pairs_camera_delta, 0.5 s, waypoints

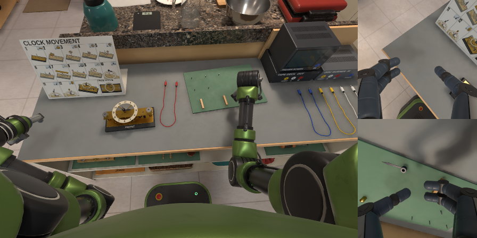R 316 -121 889, -4 30 95, -81 55 -21, 22, tips 0 -20 130, 12 20 131, -12 19 131. L -559 35 639, -41 5 91, 66 -68 33, 67, tips 0 43 145, 12 -41 147, -12 -41 147. Base. Camera 802, 0 -45 -90

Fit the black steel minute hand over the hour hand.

R: position x=+35 y=+5 z=+21 rotation rx=-8.8 ry=+2.2 rz=-0.3 grip=+1 thumb thumb_x=+0 thumb_y=+0 thumb_z=+0 index index_x=+0 index_y=+1 index_z=+0 middle middle_x=+0 middle_y=+0 middle_z=+0 | L: rotation rx=+0.0 ry=-0.1 rz=+0.0 grip=-1 thumb thumb_x=+0 thumb_y=+0 thumb_z=+0 index index_x=+0 index_y=+0 index_z=+0 middle middle_x=+0 middle_y=+0 middle_z=+0 | base forward=+0 left=+0 turn_left=+0.0
